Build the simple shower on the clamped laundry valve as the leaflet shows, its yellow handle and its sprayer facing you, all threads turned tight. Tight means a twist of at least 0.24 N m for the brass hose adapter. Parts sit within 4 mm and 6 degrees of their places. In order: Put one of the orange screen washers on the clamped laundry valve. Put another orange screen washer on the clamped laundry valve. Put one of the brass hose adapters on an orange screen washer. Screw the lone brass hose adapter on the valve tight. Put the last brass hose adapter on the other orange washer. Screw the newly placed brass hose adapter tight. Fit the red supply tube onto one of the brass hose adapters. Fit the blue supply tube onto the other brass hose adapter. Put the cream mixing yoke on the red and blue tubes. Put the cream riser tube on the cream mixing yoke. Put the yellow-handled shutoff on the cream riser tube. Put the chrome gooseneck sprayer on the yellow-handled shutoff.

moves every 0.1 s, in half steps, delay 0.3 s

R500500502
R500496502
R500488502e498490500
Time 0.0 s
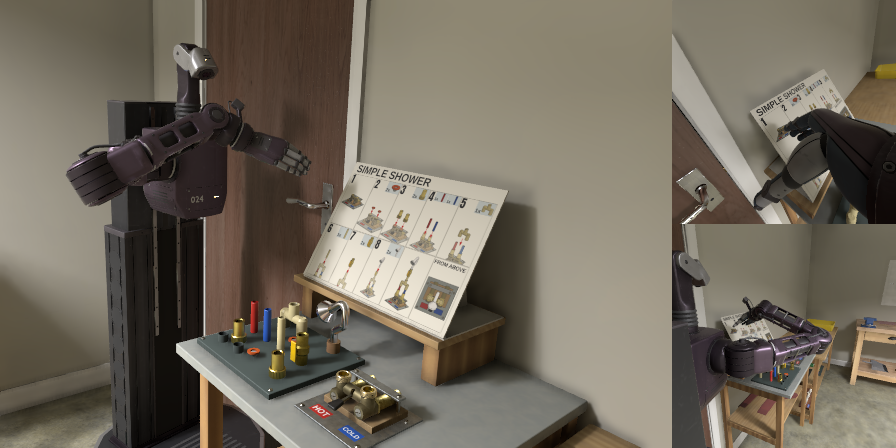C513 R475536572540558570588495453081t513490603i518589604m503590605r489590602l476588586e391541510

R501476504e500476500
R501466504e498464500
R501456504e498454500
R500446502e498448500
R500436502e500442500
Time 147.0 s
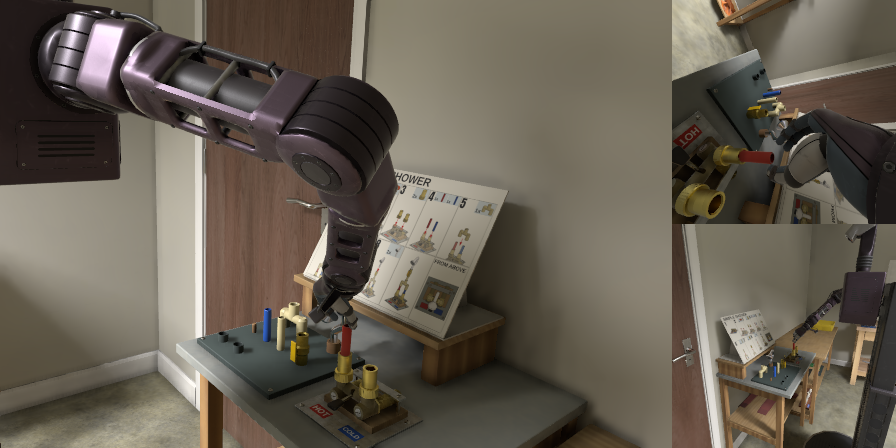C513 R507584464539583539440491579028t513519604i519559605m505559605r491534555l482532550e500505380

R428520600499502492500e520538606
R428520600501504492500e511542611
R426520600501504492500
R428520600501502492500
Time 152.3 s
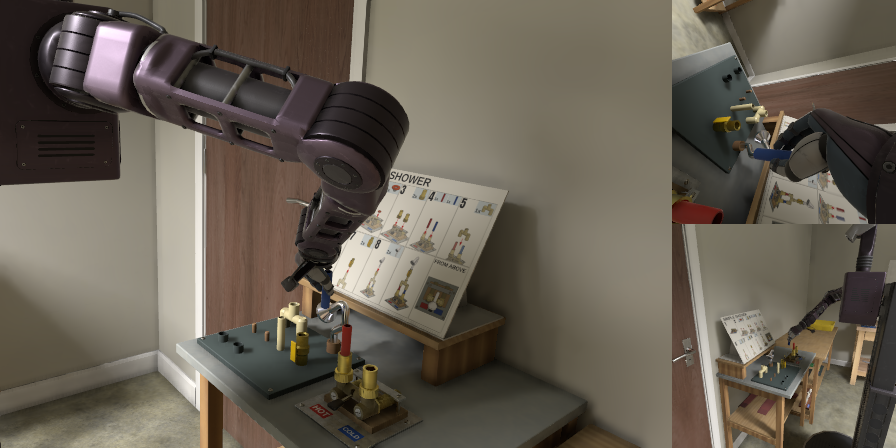C513 R501577477542581541444487582010t513527604i520550605m506551605r492534550l482534545e504504387

R547556443483502495500
R527576468486502496500
R512566488
R502542498
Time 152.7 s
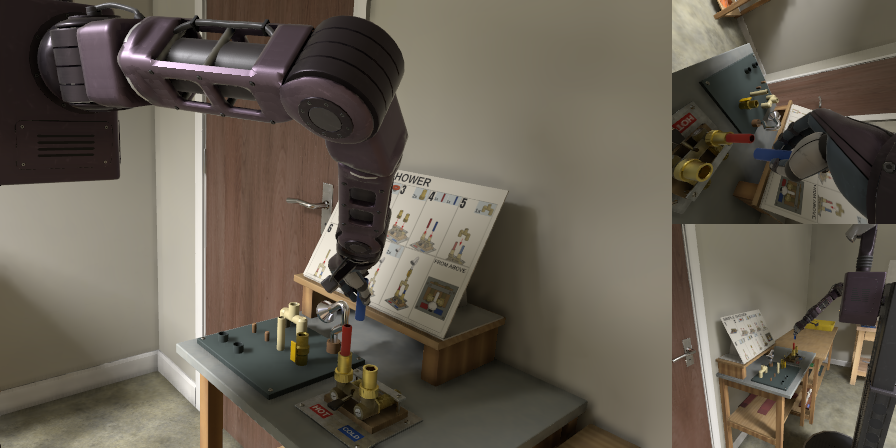C513 R515574458542584533444495583010t513527604i520550605m506551605r492534550l482534545e500493378

R498518500
hold
hold
R498500502
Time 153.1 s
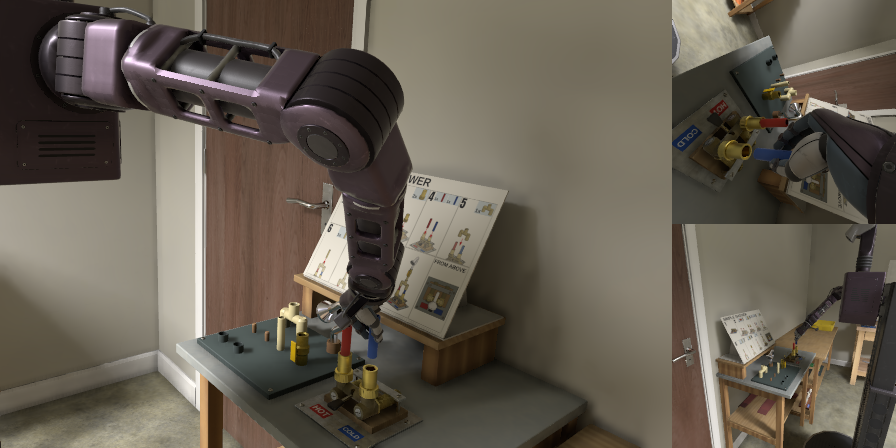C513 R518587454544585528445501583010t513527604i520550605m506551605r492534550l482534545e501500380

hold
hold
R498504500493500509500
R499510496487500516500
R504512501487500516500
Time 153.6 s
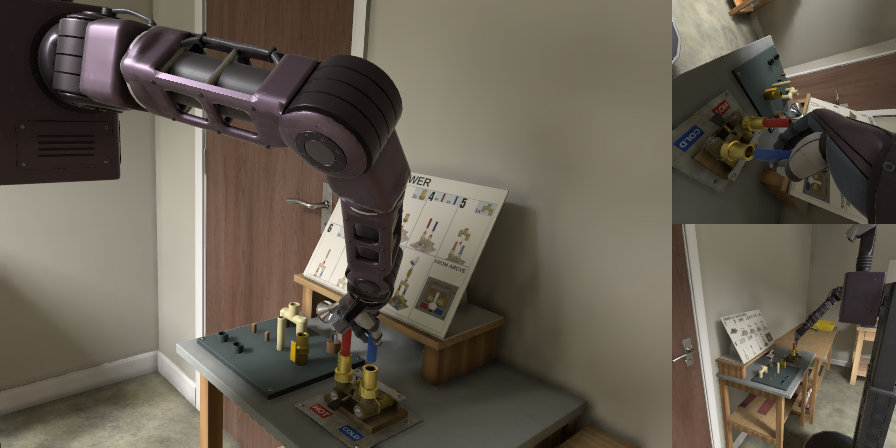C513 R518588453544585528445501583010t513527604i520550605m506551605r492534550l482534545e500501380

R505510507493500509500
R503506509
R499504506
R499506506500500500500
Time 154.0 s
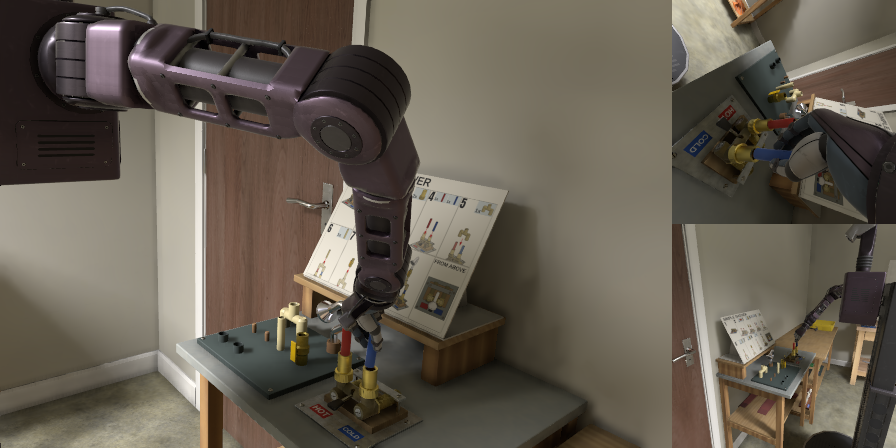C513 R519590453536590523445501583010t513527604i520550605m506551605r492534550l482534545e503498384

R499506506
R497506504503500496500
R494504499505500491500
R491506495510500485500
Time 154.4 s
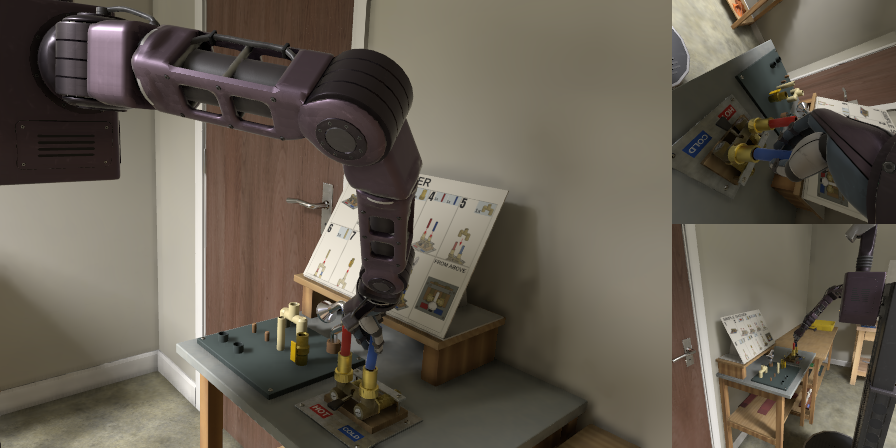C513 R519591454536591522445501583010t513527604i520550605m506551605r492534550l482534545e504499387

R491506493511500483500
R493506493508500489500
hold
hold
